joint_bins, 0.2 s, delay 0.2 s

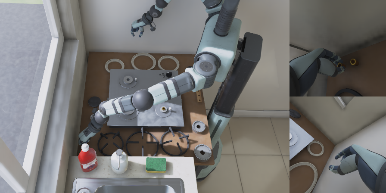R joints 142 -1 7 121 0 15 -5, 498 -139 231, -1 1 -100, 98 18 -1, 13, tips 13 21 105, 13 58 105, 5 36 62, -8 34 55. L joints 88 48 42 65 34 18 -15, 547 506 36, -1 0 -100, -65 -76 0, 9, tips 14 -29 104, 20 -49 105, 5 -52 105, -8 -35 48. Torso joints 824. Base. Camera 124 1096 1429, 13 -56 -81, -95 -31 6

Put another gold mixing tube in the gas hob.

128 128 128 128 128 128 128 42 128 128 128 128 128 128 128 128 128 128 128 128 153 137 124 171 135 143 120 0 128 127 128 128 128 128 128 128 128 128 128 128 128 128 128 128
